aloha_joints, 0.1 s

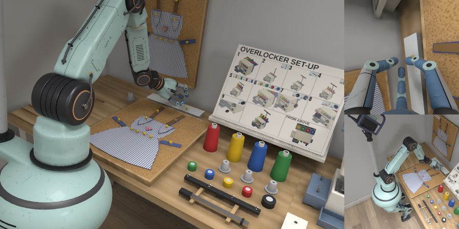R joints -7 37 115 -130 44 1, 591 -50 67, 72 -43 -55, -27 55 -79, 18, tips 0 -17 146, 15 9 146, -15 9 146. Torso joints 262. Base. Camera -525 -574 668, 78 40 -49, 50 -86 9
[-0.130, 0.648, 2.010, -2.268, 0.766, 0.023, 0.13, 0.000, -0.017, 0.146, 0.015, 0.009, 0.146, -0.015, 0.009, 0.146, 0.262, 0.000, 0.000, 0.000]

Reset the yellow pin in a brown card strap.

[-0.115, 0.629, 1.985, -2.205, 0.666, 0.094, 0.13, 0.000, -0.017, 0.146, 0.015, 0.008, 0.146, -0.014, 0.008, 0.146, 0.262, 0.000, 0.000, 0.000]
